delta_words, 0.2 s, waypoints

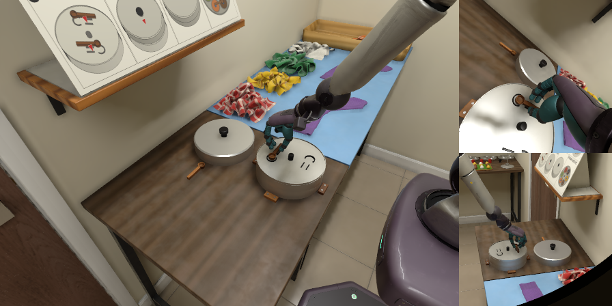R 127 532 613, -1 100 1, -80 -2 59, 14, tips 15 32 125, 24 61 126, 7 62 125, -10 42 56, -22 42 51. Base. Camera 1465, -2 67 74, 100 3 0

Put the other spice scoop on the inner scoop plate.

R left 16 up 21 near 1 tipaway 0 open 4t500497500i500504500m500502500r500499505l501498505
